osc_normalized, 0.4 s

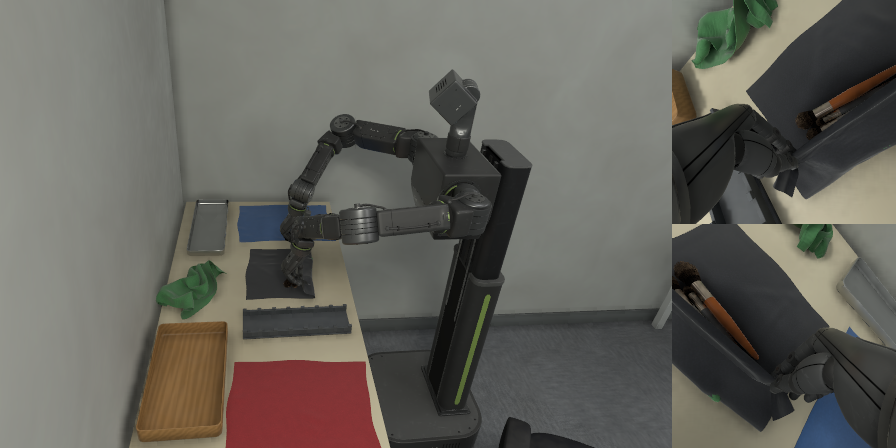R 490 -197 60, -41 0 -91, 91 0 -41, 0, tips 12 35 106, 19 42 105, 3 40 106, -11 38 102, -23 40 91. L 496 10 61, -41 0 -91, -91 0 41, 0, tips 13 -34 105, 18 -42 106, 3 -39 105, -10 -38 103, -23 -40 92. Base. Camera 636 1297 1069, -16 -84 -52, -99 14 7

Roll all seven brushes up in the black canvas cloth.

[0.053, 0.000, -0.041, 0.000, 0.131, 0.000, 1.00, 0.000, 0.000, 0.000, 0.000, 0.000, 0.000, 0.000, 0.000, 0.000, 0.000, 0.000, 0.000, 0.000, 0.000, 0.000, 0.058, 0.002, -0.049, 0.001, 0.132, 0.001, 1.00, 0.000, 0.000, 0.000, 0.000, 0.000, 0.000, 0.000, 0.000, 0.000, 0.000, 0.000, 0.000, 0.000, 0.000, 0.000, 0.000, 0.000, 0.000]
